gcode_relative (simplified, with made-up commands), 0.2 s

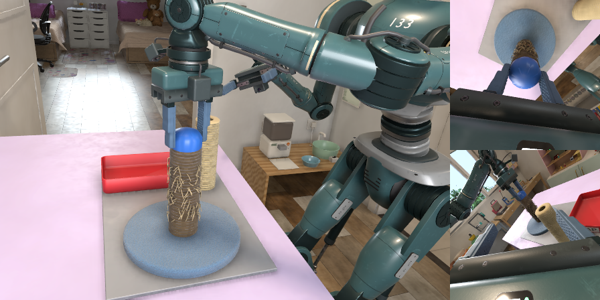R 377 -143 248, 69 72 -7, 63 -64 -44, 110. L 591 124 226, -1 1 -100, -95 -30 0, 53. Base. Camera 734 688 466, -33 -85 -41, -94 33 8

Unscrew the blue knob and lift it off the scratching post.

T2 G91 G1 X0.2 Y0.1 Z-0.1 A0.0 B0.0 C5.5 S41.5
